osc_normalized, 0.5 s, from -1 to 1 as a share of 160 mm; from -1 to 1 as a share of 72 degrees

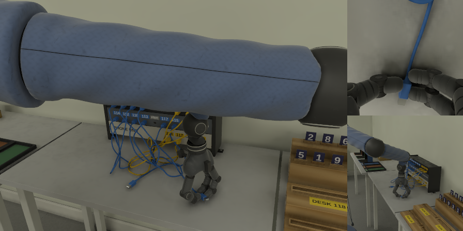R 553 -515 1, 0 -6 -100, 85 -53 3, 6, tips 0 -14 157, 15 14 158, -15 15 159. Base. Camera -197 -680 624, 87 29 -39, 30 -95 -4

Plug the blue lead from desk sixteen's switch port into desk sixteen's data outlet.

[0.038, 0.035, 0.237, 0.003, -0.002, 0.090, 1.00, 0.000, 0.000, 0.000, 0.000, 0.000, 0.000, 0.000, 0.000, 0.000, 0.000, 0.000, 0.000]
